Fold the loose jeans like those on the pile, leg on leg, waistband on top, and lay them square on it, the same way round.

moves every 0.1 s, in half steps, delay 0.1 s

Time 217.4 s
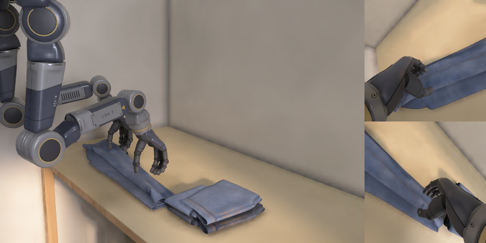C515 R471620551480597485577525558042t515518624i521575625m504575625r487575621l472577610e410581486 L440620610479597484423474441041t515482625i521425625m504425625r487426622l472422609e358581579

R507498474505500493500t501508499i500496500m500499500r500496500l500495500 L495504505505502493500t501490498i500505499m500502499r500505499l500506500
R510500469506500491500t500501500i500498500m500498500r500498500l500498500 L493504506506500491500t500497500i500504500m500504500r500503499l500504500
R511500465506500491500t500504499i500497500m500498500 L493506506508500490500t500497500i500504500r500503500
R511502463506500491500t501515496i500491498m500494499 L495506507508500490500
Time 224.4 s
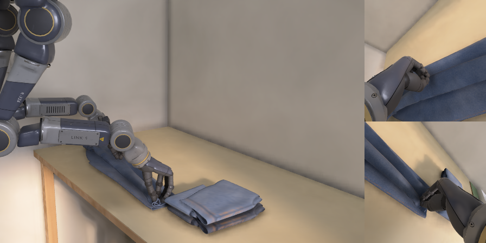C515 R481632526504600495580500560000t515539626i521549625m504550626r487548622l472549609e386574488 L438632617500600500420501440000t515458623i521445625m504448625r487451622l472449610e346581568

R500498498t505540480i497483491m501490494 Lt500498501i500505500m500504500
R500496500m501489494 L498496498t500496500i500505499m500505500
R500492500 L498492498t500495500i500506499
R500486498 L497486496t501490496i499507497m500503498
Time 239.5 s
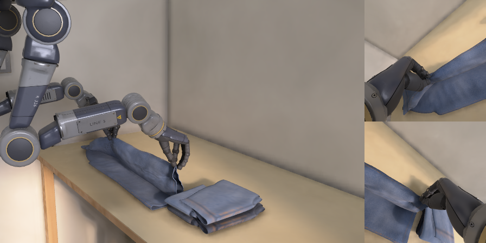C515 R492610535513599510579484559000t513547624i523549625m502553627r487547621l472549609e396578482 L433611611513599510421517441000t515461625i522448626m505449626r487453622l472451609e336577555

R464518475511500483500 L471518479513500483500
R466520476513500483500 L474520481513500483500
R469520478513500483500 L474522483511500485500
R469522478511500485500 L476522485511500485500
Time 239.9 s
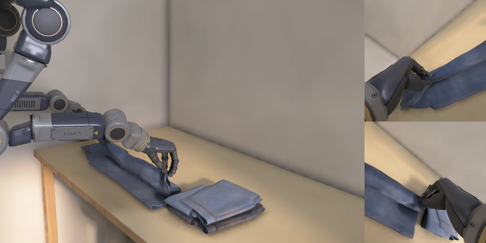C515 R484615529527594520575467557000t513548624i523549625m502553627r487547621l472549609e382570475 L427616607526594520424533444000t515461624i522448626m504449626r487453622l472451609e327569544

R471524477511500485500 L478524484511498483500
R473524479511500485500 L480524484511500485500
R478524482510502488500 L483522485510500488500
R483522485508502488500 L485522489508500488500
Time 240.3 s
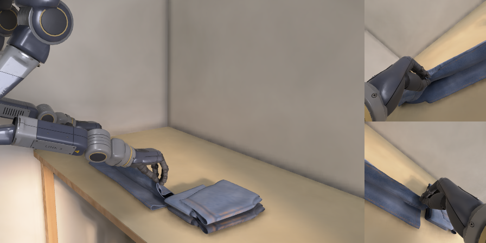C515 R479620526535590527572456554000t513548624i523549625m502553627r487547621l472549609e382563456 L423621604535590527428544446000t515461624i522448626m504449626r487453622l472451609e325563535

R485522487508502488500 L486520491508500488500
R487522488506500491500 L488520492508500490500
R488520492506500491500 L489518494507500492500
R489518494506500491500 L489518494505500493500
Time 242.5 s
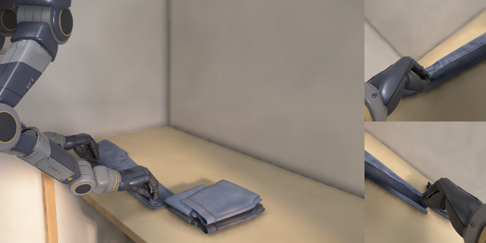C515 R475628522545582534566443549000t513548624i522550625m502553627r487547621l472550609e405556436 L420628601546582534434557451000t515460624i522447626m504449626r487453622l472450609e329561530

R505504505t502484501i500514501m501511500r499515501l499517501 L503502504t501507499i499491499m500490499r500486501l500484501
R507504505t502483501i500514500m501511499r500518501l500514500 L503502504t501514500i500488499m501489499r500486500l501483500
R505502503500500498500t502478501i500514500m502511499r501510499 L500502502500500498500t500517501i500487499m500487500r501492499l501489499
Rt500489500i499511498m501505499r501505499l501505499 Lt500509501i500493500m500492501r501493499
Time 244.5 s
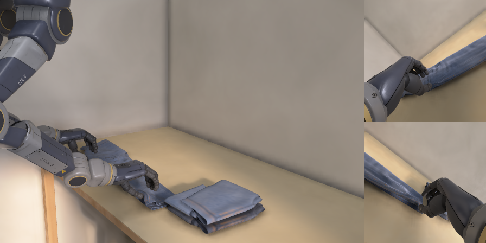C515 R472622520541586530569449552025t515527624i521567625m504567625r488567621l472569609e398552434 L415621598541586532432552448025t515473625i521433625m504433626r487433622l472431609e323555527

R496476503493500514500 L491480506490500512500
R497480505492500512500 L493484506490500512500
R499484504492498510500 L493486506492500510500
R499482506492498512500 L493486508492500512500
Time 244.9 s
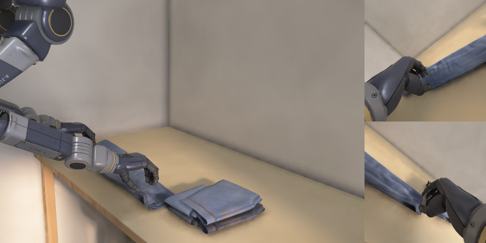C515 R471618520533591525572458555025t515527624i521567625m504567625r488567621l472569609e380554447 L413618599533591526428542445025t515473625i521433625m504433626r487433622l472431609e318555531

R499482506493500514500 L496486509491500514500
R501484504491500514500 L496484511489500515500
R500486502489500515500 L496484509489500515500
R502488500489500515500 L497486507491500514500
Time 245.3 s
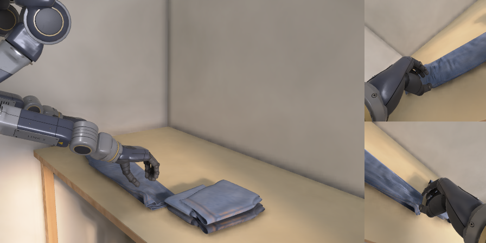C515 R471615521525595519576469558025t515527624i521567625m504567625r488567621l472569609e368559471 L412615601524595519424530442025t515473625i521433625m504433626r487433622l472431609e314558538

R502494500494500509500 L499492504493500508500
R500498500
hold
hold
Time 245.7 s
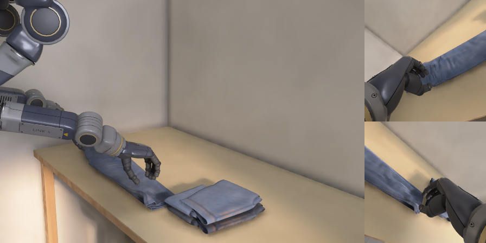C515 R471614521521597516577474558025t515527624i521567625m504567625r488567621l472569609e368560475 L412614601521597516423526442025t515473625i521433625m504433626r487433622l472431609e314559540

R502500502498492502500t500499500i500501500m500501500r500501500l500501500 L500498508500494502500t500502500i500498500m500498500r500498500l500498500
R505500503496484503500 L499494516499486504500
R505498503497478505500 L500492520497482505500
R507498503497476505500 L501494522496482503500
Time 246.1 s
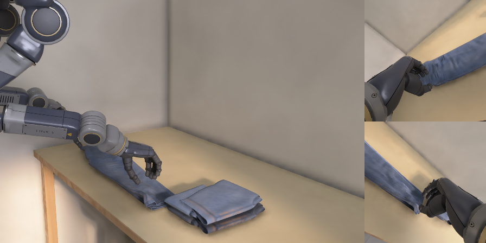C515 R471614521516597516569477568026t515526624i521568625m504567625r487568622l472570609e373563472 L411613605516597516429523434028t515475625i521431625m504432626r487431622l472429609e318560537

R507500503497474505500 L499492527496480503500
R507500503495472503500 L500492529495478505500
R507498505495470503500 L500494531495476505500
R508498507495468503500 L499494533495474503500
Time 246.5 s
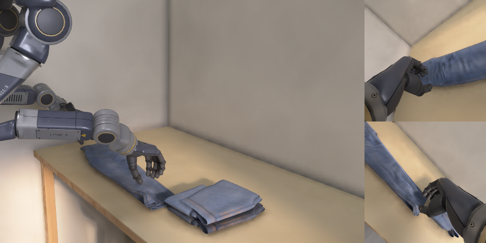C515 R473614522511598516555481581026t515526624i521568625m504567625r487568622l472570609e382569471 L411612611511598515439519423028t515475625i521431625m504432626r487431622l472429609e327564535

R509498506493466504500 L499494533495472503500e539524508
R507500505493466504500 L499496535495470503500e534530524
R508498507495466503500 L500496537495470503500e535530531
R509498506493466504500 L498496539495468503500
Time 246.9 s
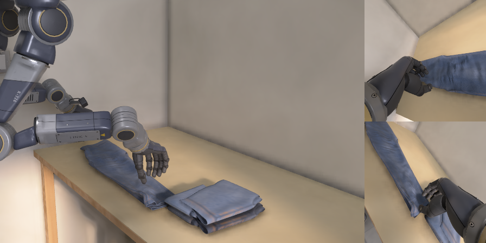C515 R474614523505599513533486594026t515526624i521568625m504567625r487568622l472570609e393575474 L411611618506599513458514410028t515475625i521431625m504432626r487431622l472429609e335570539

R509500506492464502500 L498496539495466503500
R509500506494464501500 L500498539494466501500
R509498506494466501500 L500498541494466501500
R507500505494466501500 L498500541494466501500
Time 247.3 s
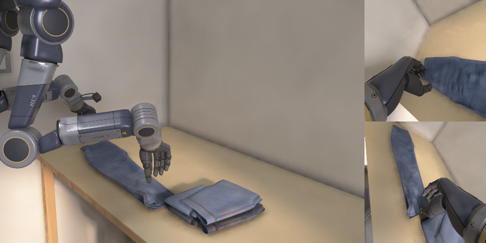C515 R477614525500600508503492600026t515526624i521568625m504567625r487568622l472570609e405580483 L411610628501600509486509401028t515475625i521431625m504432626r487431622l472429609e344576549

R507502505494466501500 L498500539494466501500
R508502507496468499500 L498502537496466501500
R507504505496470499500 L498504537496468501500
R509506502496470499500 L500504537496468499500
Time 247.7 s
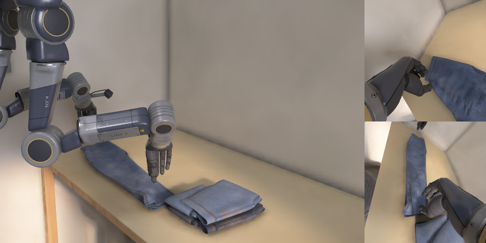C515 R479615526499600504478496598026t515526624i521568625m504567625r487568622l472570609e415582492 L410611637499600505512505401028t515475625i521431625m504432626r487431622l472429609e349581564

R509510502496472499500 L499506535496468499500
R509512502496472499500 L499508535496468499500
R509514502498474498500 L499508533496470499500
R509514502498476498500 L498508529498472498500
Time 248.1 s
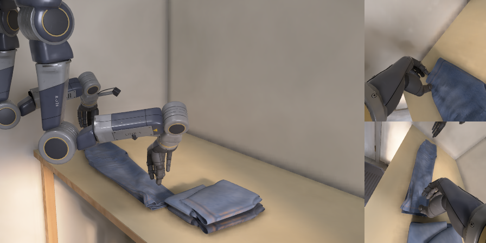C515 R481618526499600502461498592026t515526624i521568625m504567625r487568622l472570609e422581498 L410613644499600502533502406028t515475625i521431625m504432626r487431622l472429609e353582579

R507514503498480498500 L499508527498474500500
R506514501498482500500 L499508527498476500500
R506514499498482500500 L499508525498478498500
R506512501500484498500 L498508521498478498500
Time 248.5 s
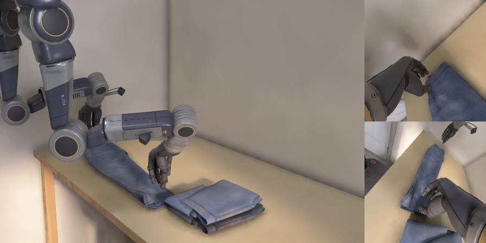C515 R483621527499600500447499585026t515526624i521568625m504567625r487568622l472570609e427581501 L410615650499600500550501414028t515475625i521431625m504432626r487431622l472429609e356580589

R504510501500486498500 L500508518500480498500
R504508499500488498500 L499506516500484500500
R502506500 L500502508500492500500
R500502500500498500500
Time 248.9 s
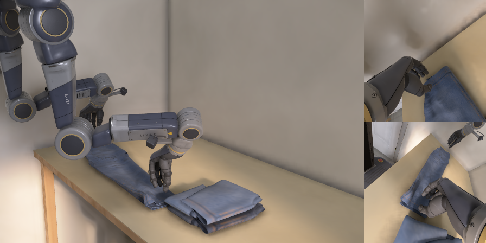C515 R484623527500600500440500580026t515526624i521568625m504567625r487568622l472570609e429580502 L411617653500600500560500420028t515475625i521431625m504432626r487431622l472429609e359579594

hold
R498498498
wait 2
L498500498
R498500498 L497498496
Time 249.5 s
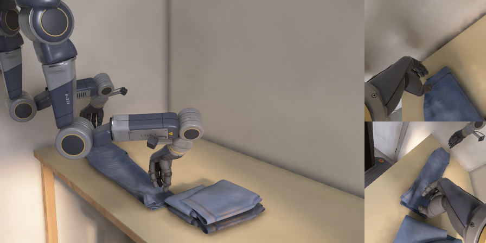C515 R484623527500600500440500580026t515526624i521568625m504567625r487568622l472570609e429580502 L411617653500600500560500420028t515475625i521431625m504432626r487431622l472429609e359579594

hold
hold
hold
R498504498
R498512498
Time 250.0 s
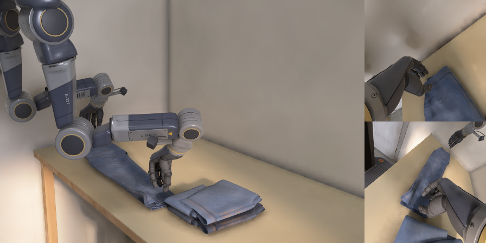C515 R484624527500600500440500580026t515526624i521568625m504567625r487568622l472570609e429580502 L411616653500600500560500420028t515475625i521431625m504432626r487431622l472429609e359579593

R498518500
R498520500
R498520500
R498520498
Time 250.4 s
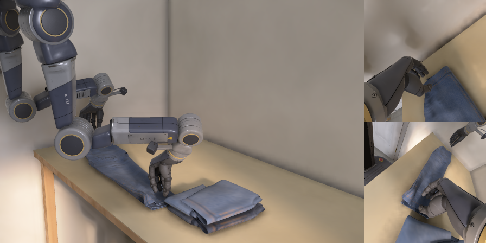C515 R484628527500600500440500580026t515526624i521568625m504567625r487568622l472570609e428580502 L411616653500600500560500420028t515475625i521431625m504432626r487431622l472429609e359579593

R498518498
R498514500
R498508500
hold
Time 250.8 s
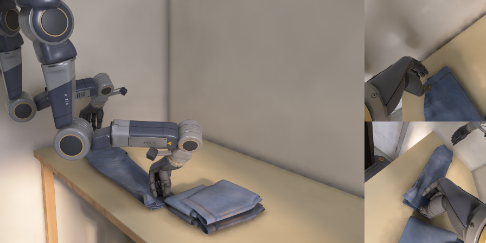C515 R484631527500600500440500580026t515526624i521568625m504567625r487568622l472570609e428580501 L411616653500600500560500420028t515475625i521431625m504432626r487431622l472429609e359579593

hold
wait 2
R500502498
hold
R498502498
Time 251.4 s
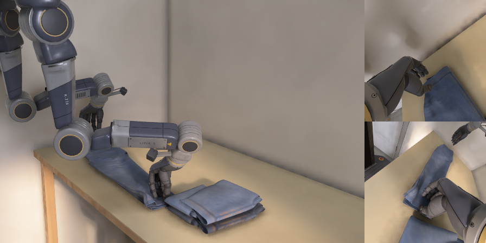C515 R484632527500600500440500580026t515526624i521568625m504567625r487568622l472570609e428580501 L411616653500600500560500420028t515475625i521431625m504432626r487431622l472429609e359579593

R498502498
R498504500
R500504500
R500504498
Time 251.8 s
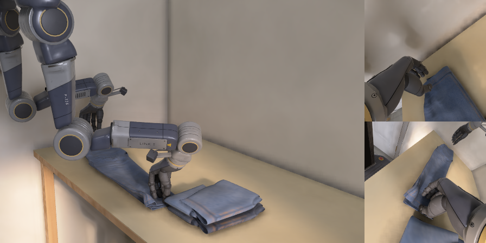C515 R484633527500600500440500580026t515526624i521568625m504567625r487568621l472570609e428580501 L410616653500600500560500420028t515475625i521431625m504432626r487431622l472429609e359579593

R498504498i499500500
R498504498
hold
R500506498t501499500
hold
Rm501501500
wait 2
Rt500504500i500496500m500496500r500495500l501495500
hold
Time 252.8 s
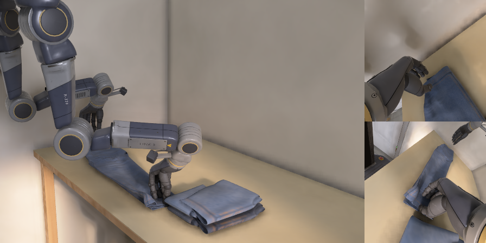C515 R484633527500600500440500580026t515526624i521567625m505567625r488568621l472569609e428580501 L410616653500600500560500420028t515475625i521431625m504432626r487431622l472429609e359579593

R498506498t500504500i500496500r500495500l500495500
Rt500504500i500495500m499496500r500495500l500495500
R499508496t500504500i500495500r500495500l500495500
R499508496t500505500i500495500m500496501r500495500l500495500
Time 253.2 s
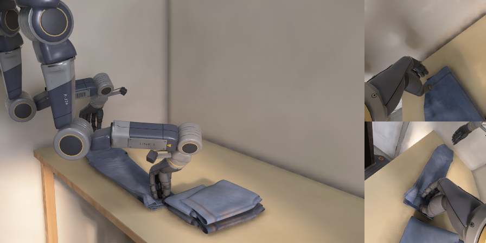C515 R483633527500600500440500580018t515530624i521563626m504563625r487561622l472562609e428580501 L410616653500600500560500420028t515475625i521431625m504432626r487431622l472429609e359579593

R499506496t500505500i500494500m500496501r500495500l500495500
Rt500506500i500493500m500495500r500495500l500495500
Rt500506499i500492499m500494499r500495500l500495500
Rt500507499i500491499m500494499r500495500l500495500
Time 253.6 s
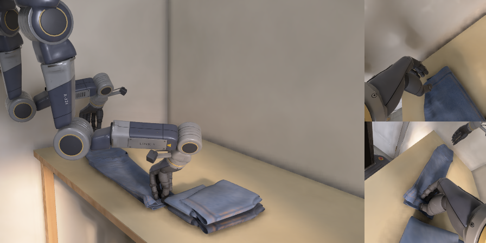C515 R484633528500600500440500580010t515533625i521558626m504558626r487554622l472555609e428580501 L410617653500600500560500420028t515475625i521431625m504432626r487431622l472429609e359579593

Rt500508499i500492499m500494500r500495500l500495500
Rt500502499i500492498m500495500r500495500l500495500
R497506496i500497499m500495500
Rm500494499
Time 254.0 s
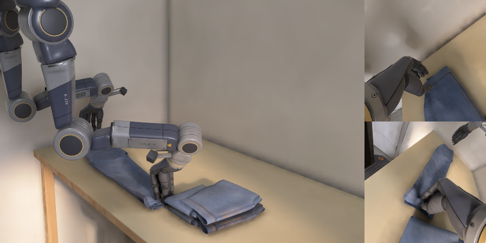C515 R484633527500600500440500580003t515534625i521551626m504552626r487548622l472549609e428580501 L410616653500600500560500420028t515475625i521431625m504432626r487431622l472429609e359579593

Rt500504499i500498499m500499499l501500500
R499506496t502517495i499492497m501497498
Rt503529489i498485494m501495497
Rt505535483i498481491m501492496
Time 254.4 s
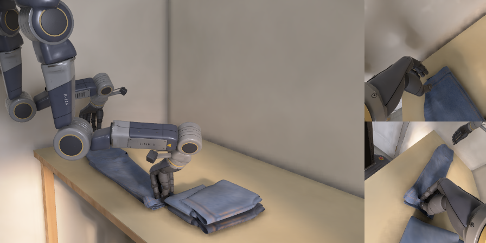C515 R484633527500600500440500580000t514537624i519551625m504549624r487547622l473549609e428580501 L410616653500600500560500420028t515475625i521431625m504432626r487431622l472429609e359579593

Rt505534483
Ri501480491m501492496
R498506498t505534483i499480490
hold
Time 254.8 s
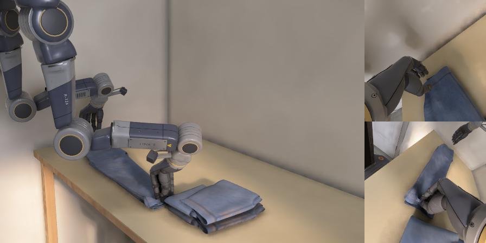C515 R484633527500600500440500580000t515539624i521551626m505549625r487547622l473549609e428580501 L410616653500600500560500420028t515475625i521431625m504432626r487431622l472429609e359579593

Ri497480490
hold
hold
hold
hold
R497506496
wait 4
R498492498
R494484499
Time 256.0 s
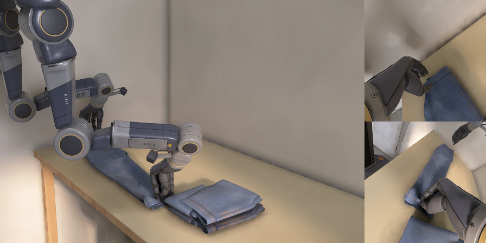C515 R484632527500600500440500580000t515539624i522550626m506549625r487547622l473549609e428580501 L410616653500600500560500420028t515475625i521431625m504432626r487431622l472429609e359579593

R492478502
R493470506498500500500
R492466510
R488468513498498498500
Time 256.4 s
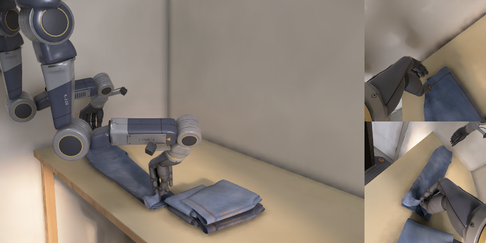C515 R482626529500600499440501580000t515539624i522550626m506549625r487547622l473549609e427581501 L411616653500600500560500420028t515475625i521431625m504432626r487431622l472429609e359579593

R486472513495500497500
R487476515495500497500
R488482513495500497500
R490486510495500497500
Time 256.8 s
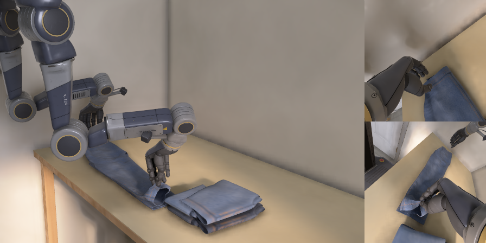C515 R480621532503600495440505580000t515539624i522550626m506549625r487547622l473549609e425581500 L411616653500600500560500420028t515475625i521431625m504432626r487431622l472429609e359579593

R493492506
R496496503500500498500
hold
hold
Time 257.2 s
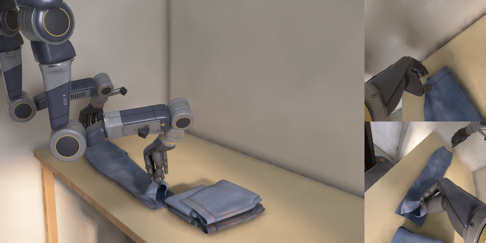C515 R479620533504600494440507580000t515539624i522550626m506549625r487547622l473549609e425581500 L411616653500600500560500420028t515475625i521431625m504432626r487431622l472429609e359579593

hold
R503504493502500502500
R506510489505500503500
R510514488505500503500
R509518486505500503500
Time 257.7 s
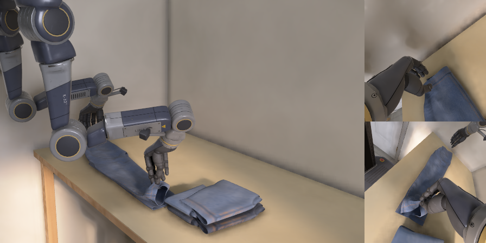C515 R480621531502600496440504580000t515539624i522550626m506549625r487547622l473549609e426581500 L411616653500600500560500420028t515475625i521431625m504432626r487431622l472429609e359579593

R509522484505500503500
R511526483505500503500
R509526486
R508526488
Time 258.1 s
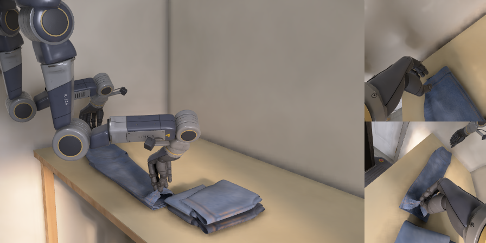C515 R483627528500600500440500580000t515539624i522550626m506549625r487547622l473549609e428580501 L411616653500600500560500420028t515475625i521431625m504432626r487431622l472429609e359579593

R506524491
R502518491
R501510494
hold
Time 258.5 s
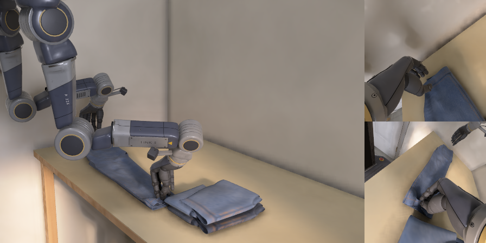C515 R484632527500600500440500580000t515539624i522551626m506549625r487547622l473549609e429580501 L411616653500600500560500420028t515475625i521431625m504432626r487431622l472429609e359579593

hold
hold
Rt503529485i497483492m499494496r500502500l499502500
Rt501511495i499499499m499506500r500507500l498511501
Rt500489500i499516500m499515501r499518501l498518501
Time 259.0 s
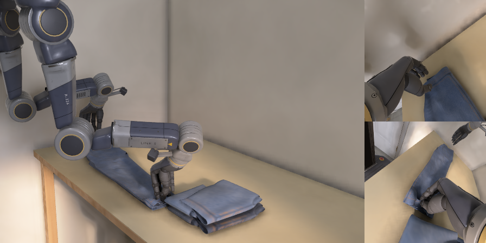C515 R484632527500600500440500580000t515539624i522551626m505550624r487548622l472550609e429580501 L410616653500600500560500420028t515475625i521431625m504432626r487431622l472429609e359579593

Rt500481501i500520500m500518501r500520500l501523500
Rt500478501i499519499m500514500r501513500
Rt500489500m500510500r501509499l501507499
Rt500497500i499503499r500506500l501502499
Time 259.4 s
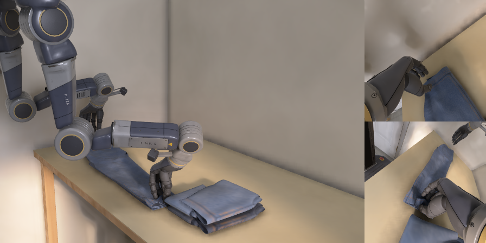C515 R484632526500600500440500580034t515521624i521571625m504568625r488568622l472574610e429580501 L411616653500600500560500420028t515475625i521431625m504432626r487431622l472429609e359579593

Ri500500501
Ri500500501l500501500
hold
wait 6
R500488500502500502500
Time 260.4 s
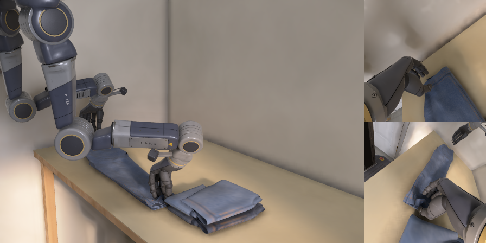C515 R484632527500600500440500580037t515521624i521573626m504572625r487574622l472575609e429580501 L411616653500600500560500420028t515475625i521431625m504432626r487431622l472429609e359579593

R502478498
R503478495505500503500
R505484495507500505500
R508490490509502504500
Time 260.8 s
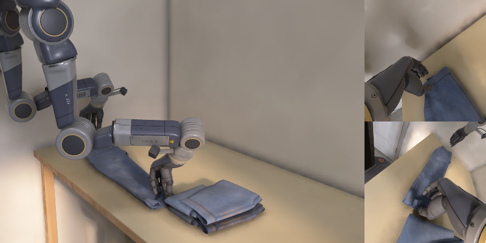C515 R485628526498600503440497580037t515521624i521573626m504573625r487574622l472575609e431580502 L411616653500600500560500420028t515475625i521431625m504432626r487431622l472429609e359579593

R510494488509502504500
R506498491505500503500
hold
hold
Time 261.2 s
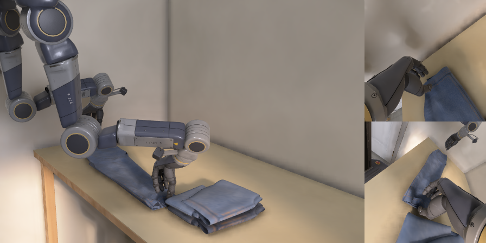C515 R486627525495600507440491580036t515522624i521573626m504573625r487574622l472575609e433579503 L410616653500600500560500420028t515475625i521431625m504432626r487431622l472429609e359579593

R496498503 L498506502t500503500i500497500m500496500r500496500l500496500
R495498505 L499512506498500498500t500504500i500496500
R491498508 L500516508
R489496508498500500500 L500518510498498498500
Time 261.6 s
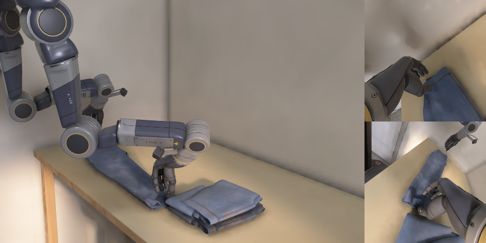C515 R486627526495600507440491580037t515521624i521573626m504573625r487574622l472575609e432579503 L411618654500600499560499420035t515478625i521428625m504428626r487428622l472426609e359579594

R489494508 L500520510
R491494508 L500518508500500498500
R493496508 L500516508499500496500
R493498506500498498500 L499514506
